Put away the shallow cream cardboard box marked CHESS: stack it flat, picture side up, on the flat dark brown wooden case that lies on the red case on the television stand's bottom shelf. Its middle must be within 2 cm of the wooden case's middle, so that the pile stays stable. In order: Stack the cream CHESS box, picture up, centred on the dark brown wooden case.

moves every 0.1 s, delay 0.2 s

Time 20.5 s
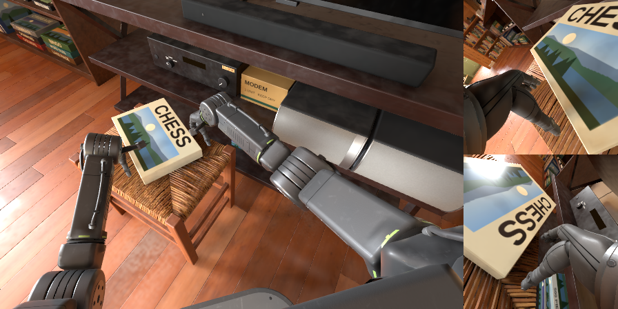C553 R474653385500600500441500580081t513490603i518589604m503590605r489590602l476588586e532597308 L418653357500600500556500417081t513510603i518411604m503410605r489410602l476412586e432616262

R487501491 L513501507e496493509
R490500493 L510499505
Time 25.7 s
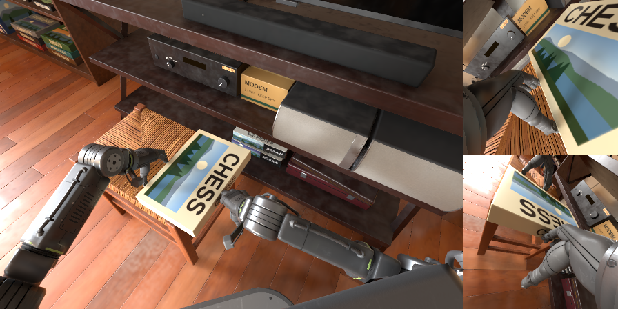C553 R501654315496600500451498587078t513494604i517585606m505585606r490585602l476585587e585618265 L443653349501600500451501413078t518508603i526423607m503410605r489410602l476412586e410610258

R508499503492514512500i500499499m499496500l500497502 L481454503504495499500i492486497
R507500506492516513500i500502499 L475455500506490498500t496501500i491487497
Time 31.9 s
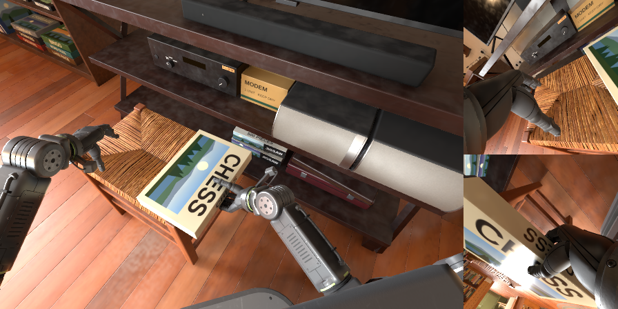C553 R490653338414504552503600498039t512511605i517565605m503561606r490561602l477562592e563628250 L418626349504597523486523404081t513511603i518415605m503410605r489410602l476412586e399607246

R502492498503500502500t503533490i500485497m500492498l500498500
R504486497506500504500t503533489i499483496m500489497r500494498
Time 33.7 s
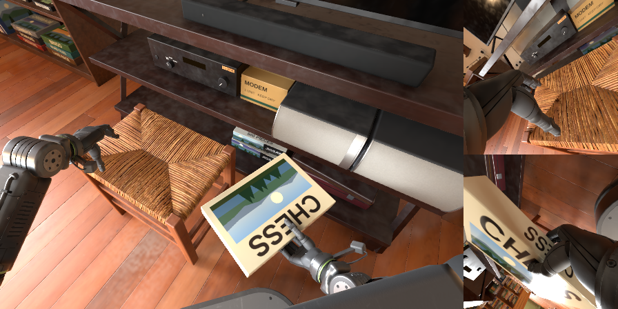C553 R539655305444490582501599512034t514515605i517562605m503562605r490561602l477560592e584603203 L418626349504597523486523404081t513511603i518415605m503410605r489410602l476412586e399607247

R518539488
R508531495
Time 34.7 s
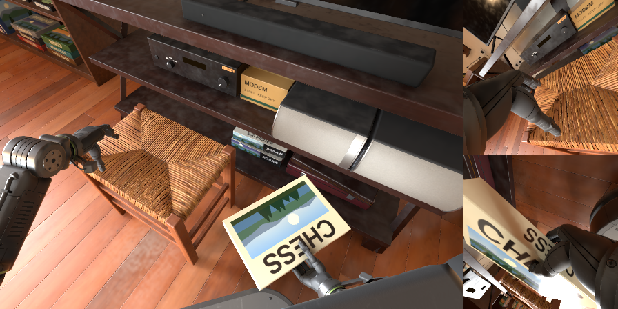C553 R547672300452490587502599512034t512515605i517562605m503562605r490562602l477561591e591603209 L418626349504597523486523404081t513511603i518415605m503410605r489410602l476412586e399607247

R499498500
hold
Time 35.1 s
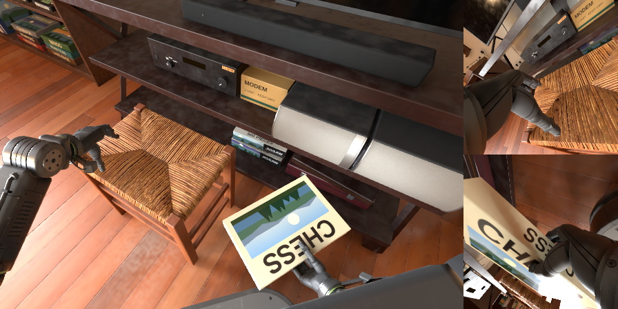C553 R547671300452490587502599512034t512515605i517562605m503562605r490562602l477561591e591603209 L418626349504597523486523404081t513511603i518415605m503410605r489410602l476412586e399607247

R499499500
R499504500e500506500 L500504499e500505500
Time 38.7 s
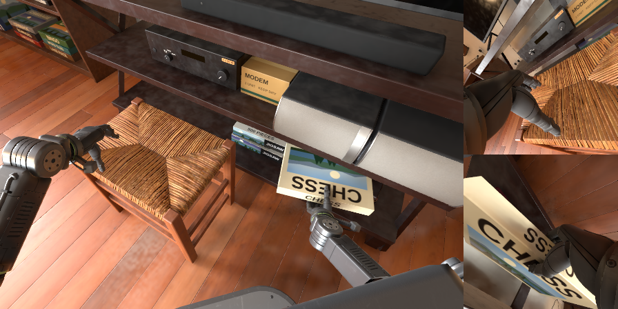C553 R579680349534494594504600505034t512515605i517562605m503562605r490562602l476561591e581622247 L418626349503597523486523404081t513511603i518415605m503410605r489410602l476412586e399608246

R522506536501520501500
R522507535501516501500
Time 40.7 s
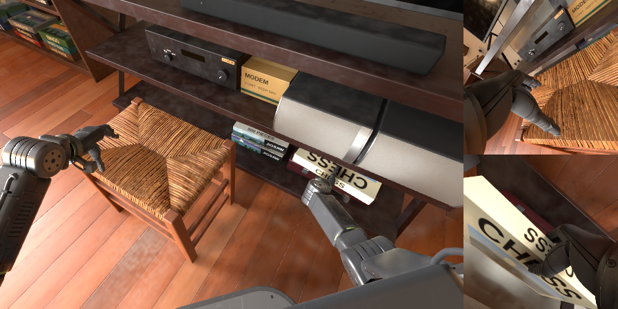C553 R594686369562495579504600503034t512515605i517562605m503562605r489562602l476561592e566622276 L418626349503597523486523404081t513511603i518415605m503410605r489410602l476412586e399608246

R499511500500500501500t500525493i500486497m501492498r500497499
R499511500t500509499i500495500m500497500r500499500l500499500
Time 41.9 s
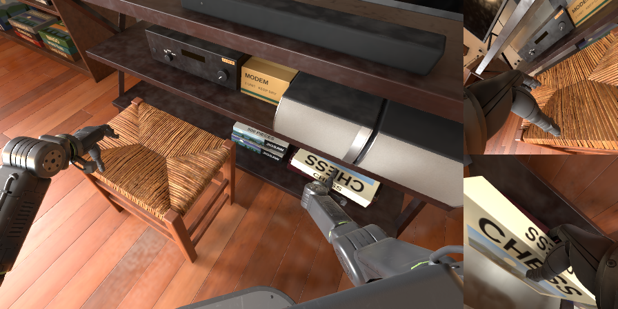C553 R593691370562496579503600503062t512503605i517578605m503577605r489576602l477576591e563620281 L418626349504597523486523404081t513511603i518415605m503410605r489410602l476412586e399608246

R481498475i500498500l500501500
R478495471501500500500
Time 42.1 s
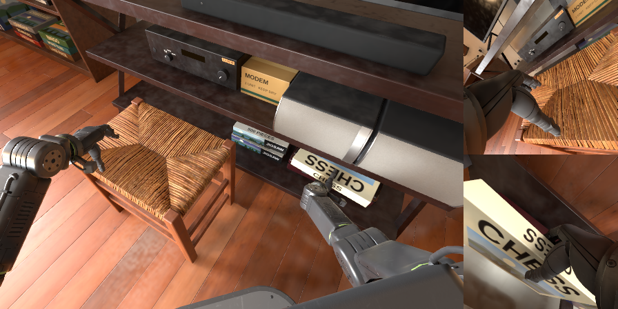C553 R592691368562496579503600503060t513503605i518576605m503576606r489576602l477575592e564622277 L418626349504597523486523404081t513511603i518415605m503410605r489410602l476412586e399608246

R479489472
R486481481502500499500
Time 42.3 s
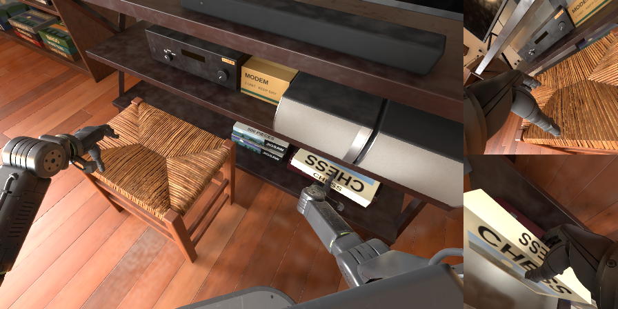C553 R588690363562496579503600503060t513503605i518575605m503576606r489576602l477575592e565624271 L418626349504597523486523404081t513511603i518415605m503410605r489410602l476412586e399608246

R495476492502500498500
R504479504
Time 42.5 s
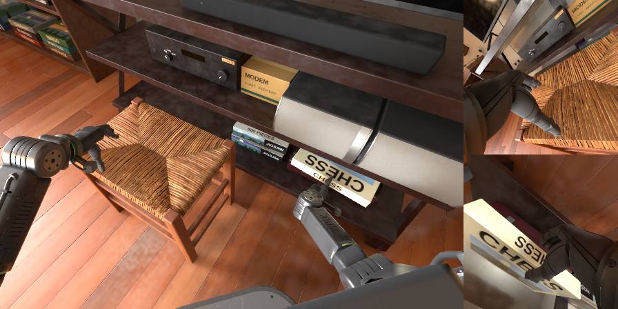C553 R585688359562495579503600504060t513503605i518575605m503576606r489576602l477576591e566625265 L418626349504597523486523404081t513511603i518415605m503410605r489410602l476412586e399608246

R511486513502500499500
R515493519
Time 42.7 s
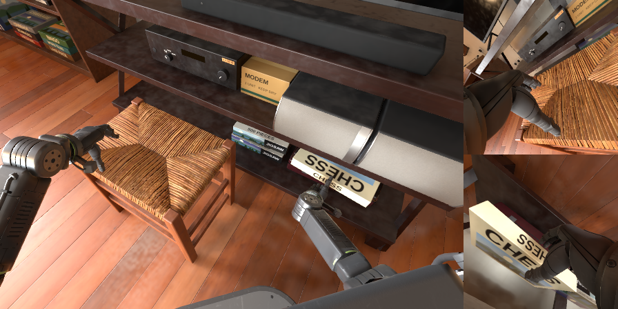C553 R585684359561494579504600505060t513503605i518575605m503576606r489576602l477576591e567625263 L418626349504597523486523404081t513511603i518415605m503410605r489410602l476412586e399608246

R518496522
R520497525m500499500
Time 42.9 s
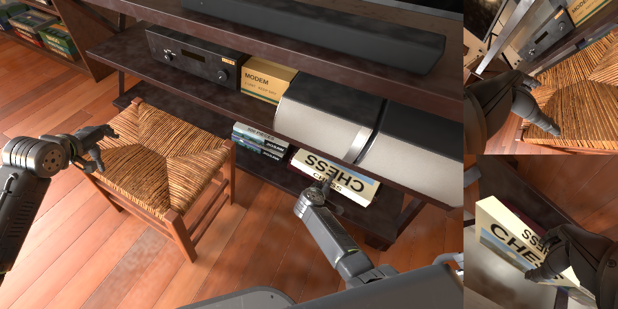C553 R587683362561493579504600505060t513503605i518575605m503576605r489576602l477576591e567625265 L418626349504597523486523404081t513511603i518415605m503410605r489410602l476412586e399608246

R520498525
R518499522m501498500
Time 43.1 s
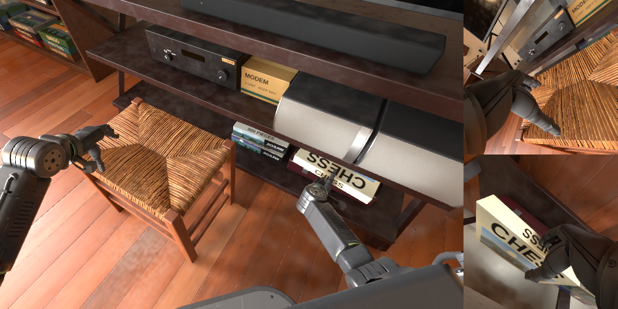C553 R590682365561493579504600506060t513503605i518575605m503576605r489576602l477576591e567624269 L418626349504597523486523404081t513511603i518415605m503410605r489410602l476412586e399608246

R513499517
R508499510
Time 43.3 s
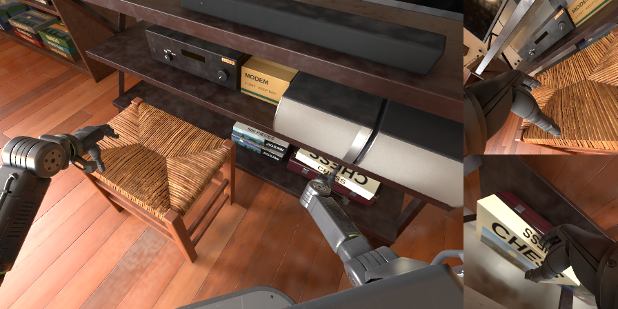C553 R593682369561493579504600506060t513503605i518575605m503576605r489576602l477576591e567622273 L418626349504597523486523404081t513511603i518415605m503410605r489410602l476412586e399608246

hold
hold
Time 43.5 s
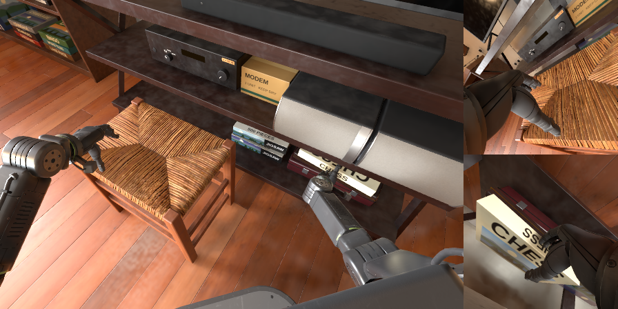C553 R595682371561493579504600506059t513503605i518575605m504575605r489576602l477576591e567622276 L418626349504597523486523404081t513511603i518415605m503410605r489410602l476412586e399608246

R501499500
hold
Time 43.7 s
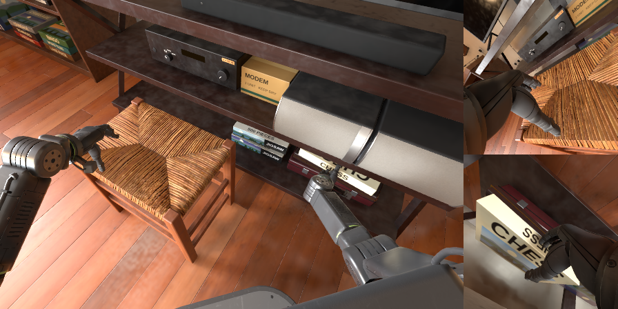C553 R595682372561493579504600506059t513503605i518575605m504575605r489576602l477576591e567621276 L418626349504597523486523404081t513511603i518415605m503410605r489410602l476412586e399608246

hold
Rm499500500
hold
R500500500
R500501500
hold
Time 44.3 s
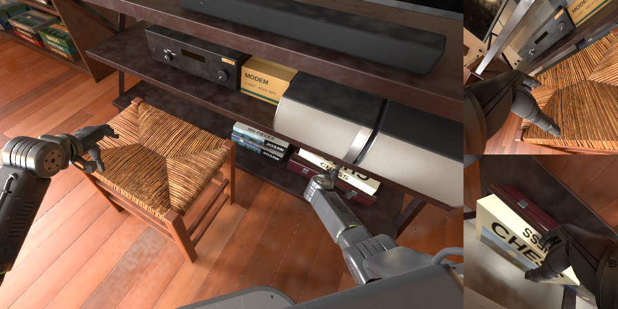C553 R595682372561493579504600506059t513503605i518575605m503574605r489576602l477576591e567621276 L418626349504597523486523404081t513511603i518415605m503410605r489410602l476412586e399608246

hold
hold
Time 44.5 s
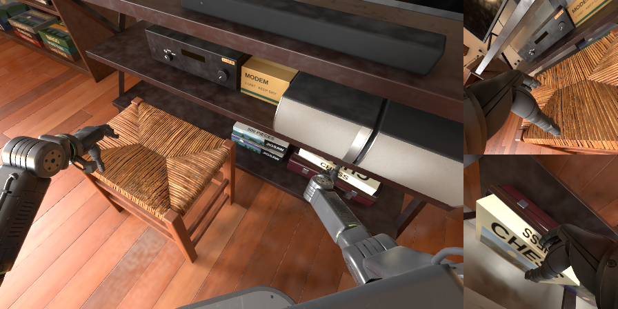C553 R595683372561493579504600506059t513503605i518575605m503574605r489576602l477576591e567621277 L418626349504597523486523404081t513511603i518415605m503410605r489410602l476412586e399608246

R497499496t500497500i500503500m500504500r500503500l500503499
R493499491t500492500i500508500m500509500r500508500l500507497
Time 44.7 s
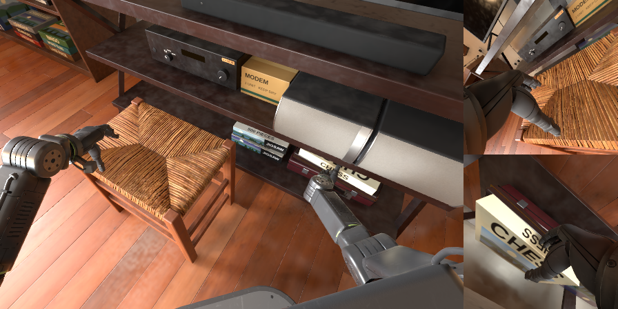C553 R595683372561493579504600506059t513503605i518575605m503574605r489576602l477576591e567621277 L418626349504597523486523404081t513511603i518415605m503410605r489410602l476412586e399608246

R486499481t500487499i500510500m500514500r500511500l500508496e503506480
R479500472500499500500i500508500l500507497e504509470
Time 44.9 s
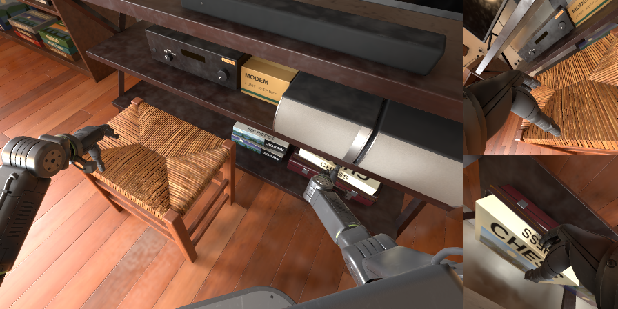C553 R595683371561493579504600506066t513500605i518578605m503578605r489579603l477579590e567622276 L418626349504597523486523404081t513511603i518415605m503410605r489410602l476412586e399608246

R471501462500497500500i500505500r500507500l499506497
R467502455500494500500i500504499
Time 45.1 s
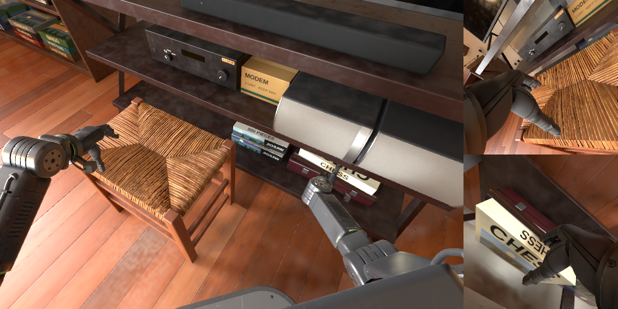C553 R592683367561493579504600506081t513492604i518586605m503587605r489586603l478582589e568623271 L418626349504597523486523404081t513511603i518415605m503410605r489410602l476412586e399608246

R467502455500493500500i500502499l499504498
R471502459500493500500
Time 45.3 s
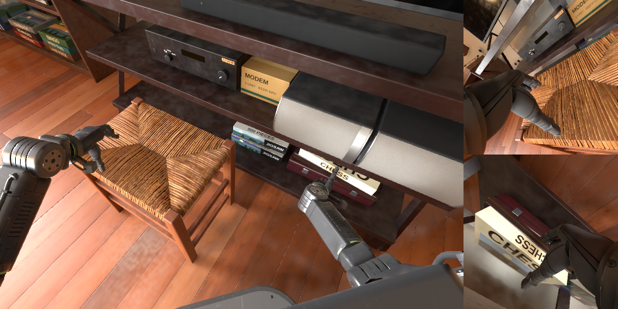C553 R586683361559493580504600505081t513490603i518587605m503589605r489590603l477586587e568625264 L418626349504597523486523404081t513511603i518415605m503410605r489410602l476412586e399608246

R477501469501495500500
R484501479501496499500
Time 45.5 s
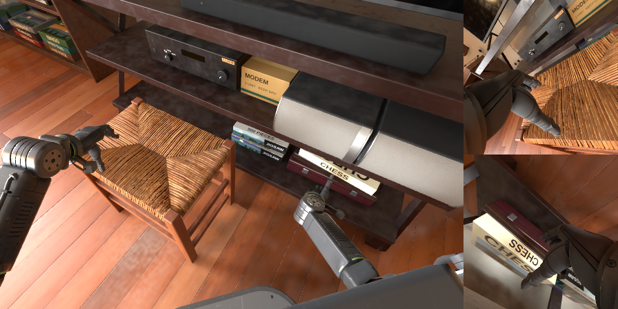C553 R581684354556494583503600505081t513490603i518588604m503589605r489590603l476588586e569626256 L418626349504597523486523404081t513511603i518415605m503410605r489410602l476412586e399608246

R491500488
hold
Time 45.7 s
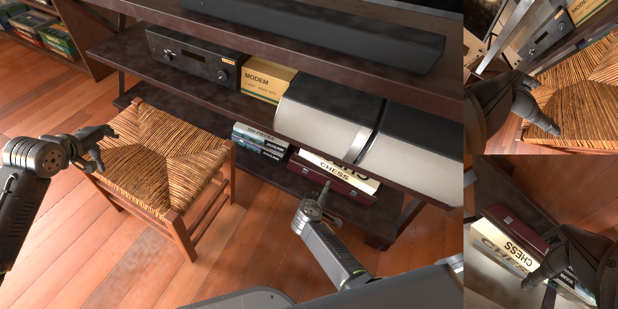C553 R578684350554493584503600506081t513490603i518589604m503589605r489590603l476588586e569626252 L418626349504597523486523404081t513511603i518415605m503410605r489410602l476412586e399608246

hold
hold
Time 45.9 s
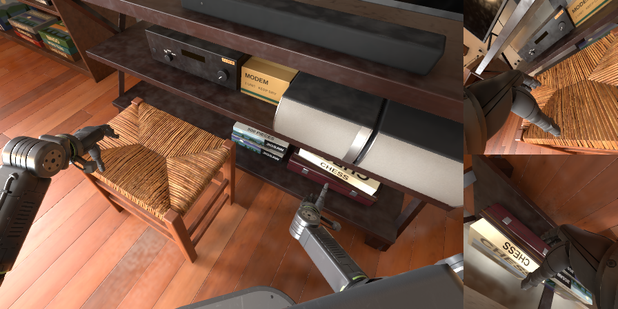C553 R577684349553493585504600506081t513490603i518589604m503589605r489590603l476588586e569626251 L418626349504597523486523404081t513511603i518415605m503410605r489410602l476412586e399608246

hold
hold
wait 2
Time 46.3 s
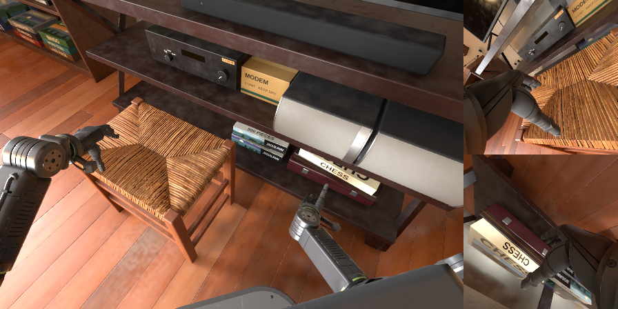C553 R577684348553493585504600506081t513490603i518589604m503589605r489590603l476588586e569626251 L418626349504597523486523404081t513511603i518415605m503410605r489410602l476412586e399608246

hold
hold
hold
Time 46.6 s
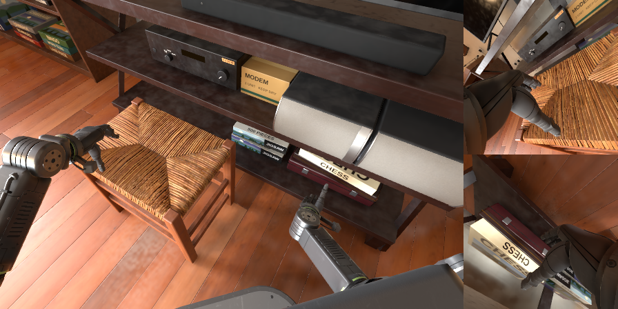C553 R577684348553493585504600506081t513490603i518589604m503589605r489590603l476588586e569626251 L418626349504597523486523404081t513511603i518415605m503410605r489410602l476412586e399608246

hold
hold
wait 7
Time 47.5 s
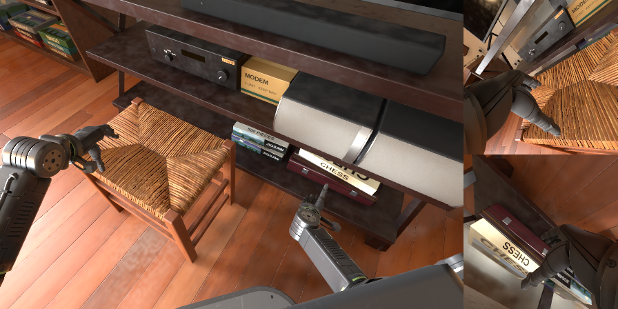C553 R577684348553493585504600506081t513490603i518589604m503589605r489590603l476588586e569626251 L418626349504597523486523404081t513511603i518415605m503410605r489410602l476412586e399608246

hold
hold
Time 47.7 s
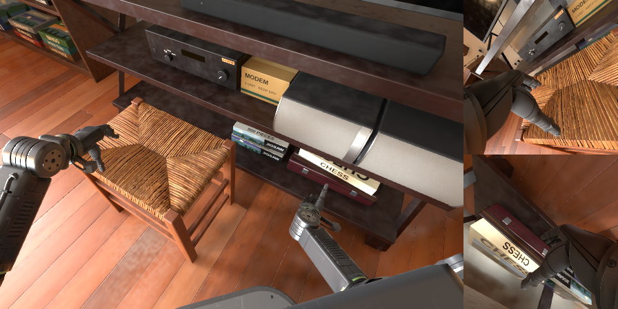C553 R577684348553493585504600506081t513490603i518589604m503589605r489590603l476588586e569626251 L418626349504597523486523404081t513511603i518415605m503410605r489410602l476412586e399608246

hold
hold
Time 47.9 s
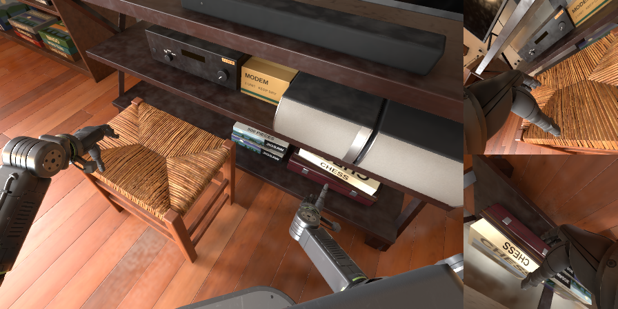C553 R577684348553493585504600506081t513490603i518589604m503589605r489590603l476588586e569626251 L418626349504597523486523404081t513511603i518415605m503410605r489410602l476412586e399608246

hold
hold
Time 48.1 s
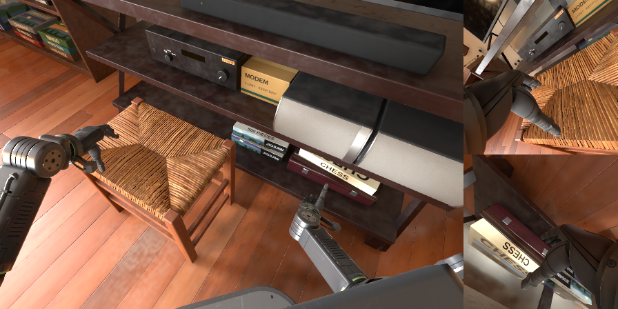C553 R577684348553493585504600506081t513490603i518589604m503589605r489590603l476588586e569626251 L418626349504597523486523404081t513511603i518415605m503410605r489410602l476412586e399608246

hold
hold
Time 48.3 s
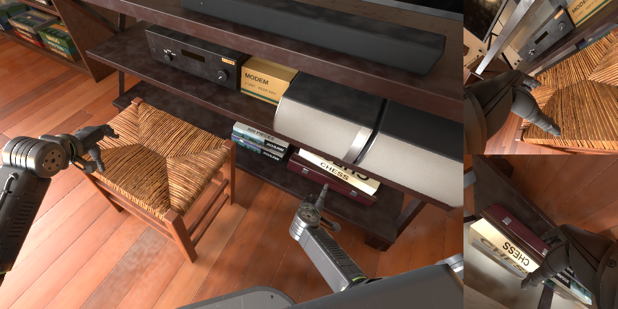C553 R577684348553493585504600506081t513490603i518589604m503589605r489590603l476588586e569626251 L418626349504597523486523404081t513511603i518415605m503410605r489410602l476412586e399608246

done
